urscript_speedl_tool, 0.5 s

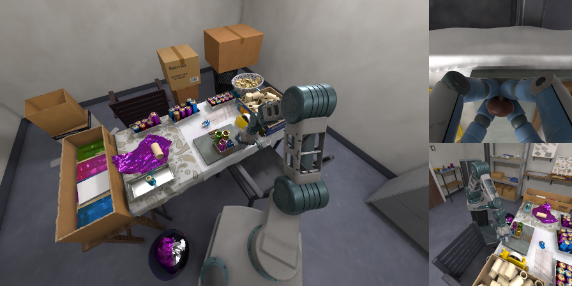R 178 727 526, -11 97 19, -95 -16 25, 10, tips 0 -14 156, 13 0 155, 0 15 156, -14 0 156. Base. Head 19 54. Camera 766, 0 81 59, 100 0 0

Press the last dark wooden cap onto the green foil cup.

speedl(in_tool([0.000, 0.000, 0.000, 0.00, 0.00, 0.00]), a=5)
rq_move(231)
set_thumb([0.000, -0.002, 0.001])
set_index([0.000, 0.000, 0.000])
set_middle([0.000, 0.002, 0.000])
set_ring([-0.002, 0.000, 0.000])
set_base([0.000, 0.000, 0.000])
set_head([0.00, 0.00])
